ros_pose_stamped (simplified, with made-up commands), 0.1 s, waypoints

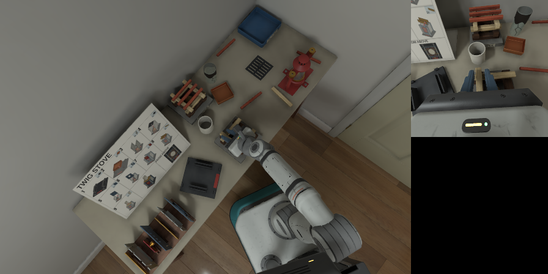R 466 91 123, 66 30 -69, 42 -91 1, 24. Camera 142 218 1340, 28 -4 -96, -42 -90 -9
pose: {position: {x: 0.4661, y: 0.0907, z: 0.1232}, orientation: {x: -0.897, y: -0.197, z: -0.387, w: 0.082}}
gripper: {position: 0.0239}

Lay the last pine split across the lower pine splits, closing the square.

pose: {position: {x: 0.4695, y: 0.0651, z: 0.1387}, orientation: {x: -0.899, y: -0.195, z: -0.384, w: 0.084}}
gripper: {position: 0.0379}
